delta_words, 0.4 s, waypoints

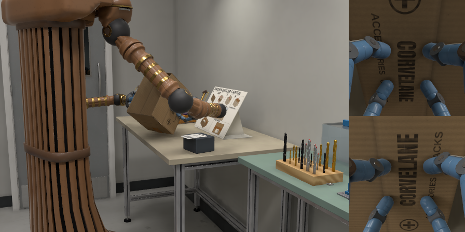R 21 286 2120, -75 0 66, 9 99 10, 70, tips 0 -45 179, 45 0 179, 0 45 179, -44 0 179. L -163 286 2280, 76 0 -65, -8 -99 -10, 69, tips 0 44 179, 45 0 179, 0 -45 179, -44 0 179. Base. Camera 467, 0 16 99, 100 0 0

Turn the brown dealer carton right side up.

R left 2 down 9 away 4 tipnear 14 ccw 1 tipleft 12 open 2t500500501i503500501m500500500r499500500 L right 1 down 8 near 4 tipnear 14 ccw 1 tipleft 11 open 2t500501501i500500500m501499501r500500501 B500500500
